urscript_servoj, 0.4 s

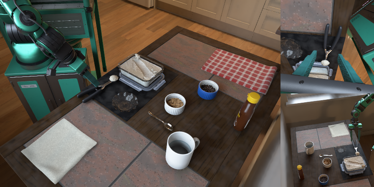R joints 2 16 37 130 -19 38 95, 528 262 858, -28 32 -91, -76 -65 1, 67. Camera 1277 411 1506, -70 6 -71, 9 100 0
servoj([0.0335, 0.2802, 0.6399, 2.2692, -0.3330, 0.6647, 1.6631])
rq_move(122)

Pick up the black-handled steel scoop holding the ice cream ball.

servoj([-0.0096, 0.3007, 0.6380, 2.2938, -0.2624, 0.6053, 1.6527])
